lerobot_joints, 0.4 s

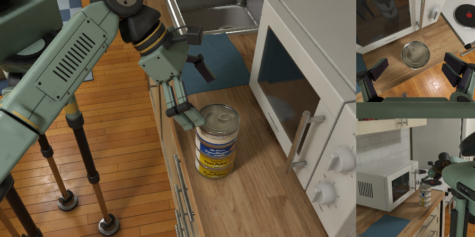R joints 59 102 -43 135 -82 96 63, 597 90 189, 60 20 -78, 31 -95 0, 120. Torso joints 618. Camera 833 -359 664, -38 58 -72, 84 55 0
{"j1.pos": 58.9, "j2.pos": 101.9, "j3.pos": -42.7, "j4.pos": 134.9, "j5.pos": -82.3, "j6.pos": 95.8, "j7.pos": 63.2, "grip.pos": 100, "t1.pos": 618.4}

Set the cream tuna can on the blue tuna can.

{"j1.pos": 62.2, "j2.pos": 107.7, "j3.pos": -31.8, "j4.pos": 130.3, "j5.pos": -71.0, "j6.pos": 99.6, "j7.pos": 62.0, "grip.pos": 100, "t1.pos": 619.3}
